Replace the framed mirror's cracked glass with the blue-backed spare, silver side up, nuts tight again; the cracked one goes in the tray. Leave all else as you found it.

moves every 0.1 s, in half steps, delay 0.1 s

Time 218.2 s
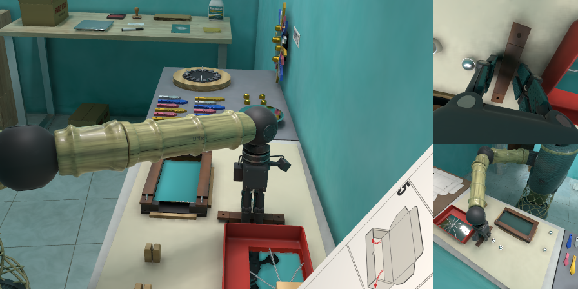C527 R527664485500600500497500400043e423596425

R499498502500500500479
hold
hold
hold
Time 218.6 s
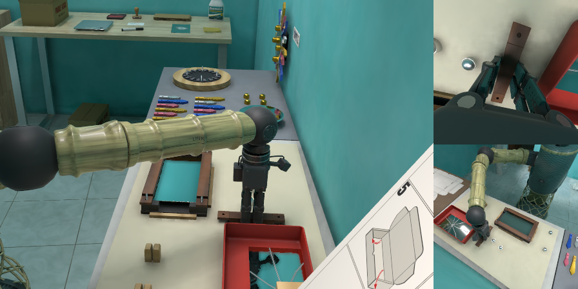C527 R527664485500600500497500400027e423596425

hold
hold
R499480502e500500500
R499460502
R498442499
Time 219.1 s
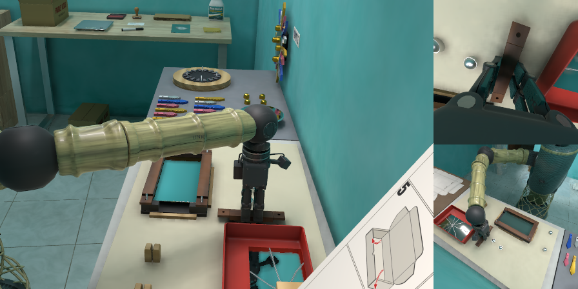C527 R527661486500600500497500400027e423596425

R496436500
R477444500
R453458500e475472464
R427476498e465476442
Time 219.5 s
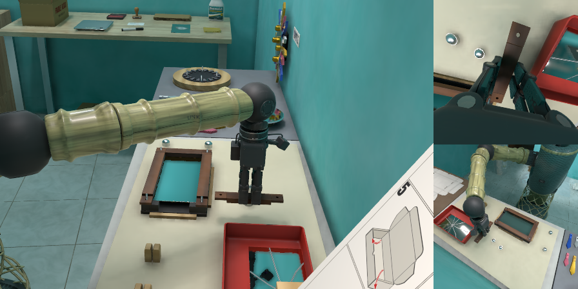C527 R524649485500600500497500400027e420590425

R408492498e456478429
R398500499e454478430
R401500498e455482435
R401500498e456486438
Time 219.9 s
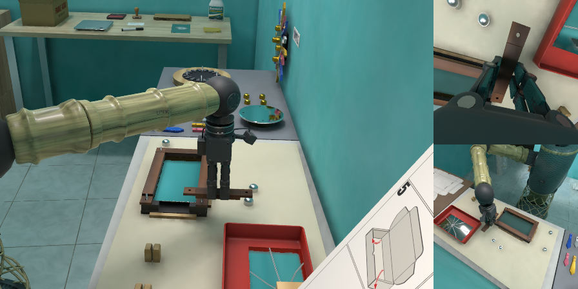C527 R504647485501600500497500400027e411584410

R402500499e457490444
R418500500e463492457
R437502499e474494470
R467500501e485498482
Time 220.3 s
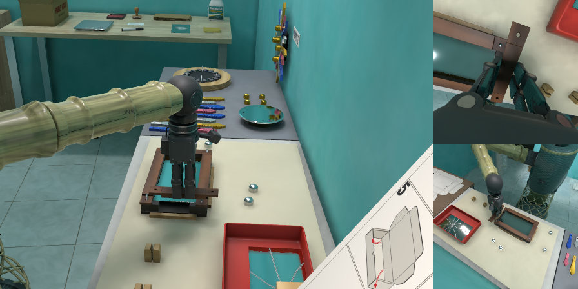C527 R486647485501600500497500400027e402582398

hold
hold
hold
hold
